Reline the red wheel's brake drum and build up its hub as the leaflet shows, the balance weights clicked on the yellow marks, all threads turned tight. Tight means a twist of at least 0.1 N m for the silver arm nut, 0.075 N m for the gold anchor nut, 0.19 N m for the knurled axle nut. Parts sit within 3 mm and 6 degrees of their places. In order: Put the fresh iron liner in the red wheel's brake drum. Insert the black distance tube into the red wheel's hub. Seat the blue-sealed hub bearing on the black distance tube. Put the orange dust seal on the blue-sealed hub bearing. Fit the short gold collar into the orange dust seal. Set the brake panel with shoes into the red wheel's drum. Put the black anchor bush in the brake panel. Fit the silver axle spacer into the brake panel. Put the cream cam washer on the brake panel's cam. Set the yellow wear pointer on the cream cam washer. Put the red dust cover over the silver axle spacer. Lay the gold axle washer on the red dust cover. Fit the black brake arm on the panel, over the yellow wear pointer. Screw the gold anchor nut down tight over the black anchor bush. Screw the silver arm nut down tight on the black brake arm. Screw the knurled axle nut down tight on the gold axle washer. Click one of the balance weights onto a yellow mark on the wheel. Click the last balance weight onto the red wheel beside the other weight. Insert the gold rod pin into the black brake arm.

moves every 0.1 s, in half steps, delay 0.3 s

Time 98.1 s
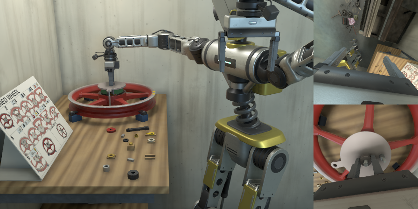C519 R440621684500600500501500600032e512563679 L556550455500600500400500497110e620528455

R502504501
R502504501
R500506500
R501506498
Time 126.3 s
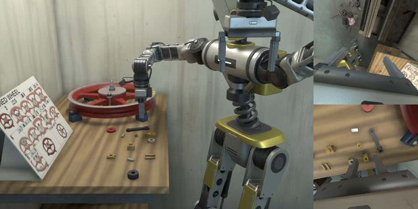C519 R485634596500600501501499600046e497579667 L556550454500600500400500497110e620528456

R515528473
R506516490
hold
hold
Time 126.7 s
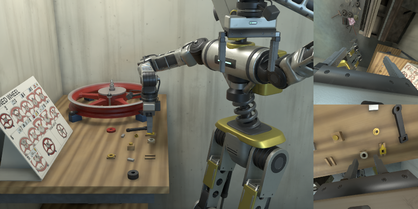C519 R492642581500600501501499600046e489591652 L556550454500600500400500497110e620529456

hold
hold
R500510500
R499522502
R499530502
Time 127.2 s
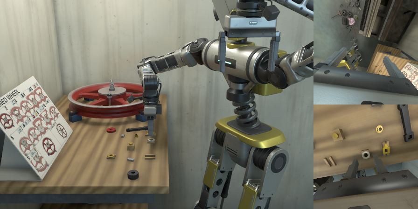C519 R493645579500600500501500600046e489592650 L556550454500600500400500497110e620529456

R500532500
R500528500
R500518500
hold
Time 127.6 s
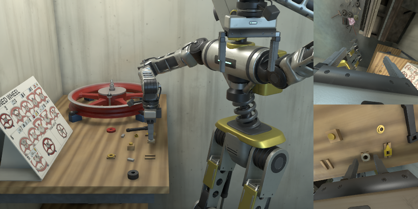C519 R493650579500600501501499600046e490593651 L556550454500600500400500497110e620529456

hold
R500500500498500499460
R500500500498500499460
R500500500500500500460
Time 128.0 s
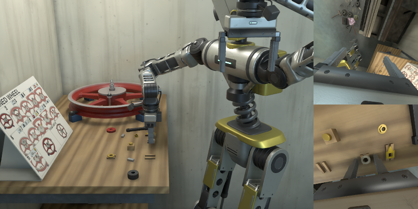C519 R493653579500600500501500600046e490595651 L556550454500600500400500497110e620529456

R500500500500500500490
R500500500500500500490
R500500500500500500490
hold
hold
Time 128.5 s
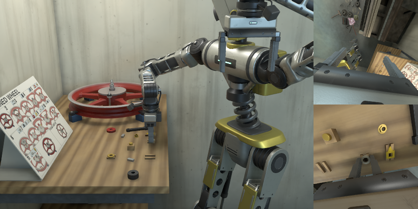C519 R493653579500600500501500600027e491595651 L556550454500600500400500497110e620529456

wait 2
R497480503
R495460512
R484448537
R472444560
R463446577
R458454585
